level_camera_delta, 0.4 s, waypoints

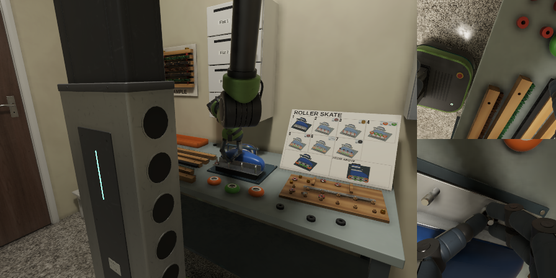R 86 346 945, -9 100 2, -99 -9 14, 0, tips 0 -8 145, 12 8 147, -12 8 147. L -425 261 1061, 0 100 0, 36 0 93, 126, tips 0 75 145, 12 -74 147, -12 -74 147. Base. Camera 426, -1 26 97, 100 3 0

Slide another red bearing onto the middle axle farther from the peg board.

R499522499498500490501t500499501i500500499m500499500 L500500500500500500500 B500500500
